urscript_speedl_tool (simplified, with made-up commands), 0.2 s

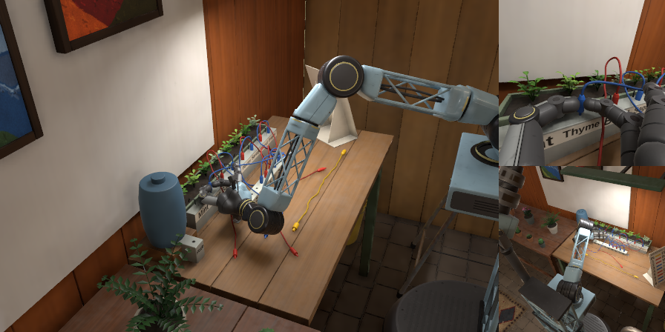R -160 849 1308, -65 3 76, 76 -1 65, 5, tips 0 -16 158, 30 111 168, 0 13 161, -30 113 167. Base. Camera 1750, -2 51 86, 100 3 0

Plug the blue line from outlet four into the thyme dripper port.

speedl(in_tool([0.000, 0.000, 0.000, 0.00, 0.00, 0.00]), a=5)
rq_move(255)
set_thumb([0.000, 0.000, 0.000])
set_index([0.000, 0.007, -0.005])
set_middle([0.000, 0.000, 0.000])
set_ring([0.000, 0.000, 0.000])
set_base([0.000, 0.000, 0.00])
